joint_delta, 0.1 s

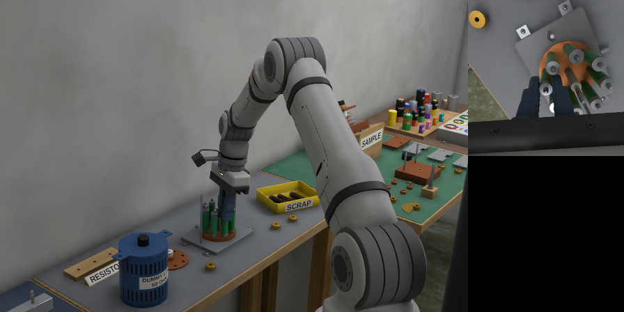R joints 45 53 78 8 50 -106, 526 -440 880, 6 9 -99, 83 -56 0, 15. Torso joints 541. Camera -109 852 1603, 40 -84 -37, -90 -44 4

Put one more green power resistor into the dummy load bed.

R499498505498493501510
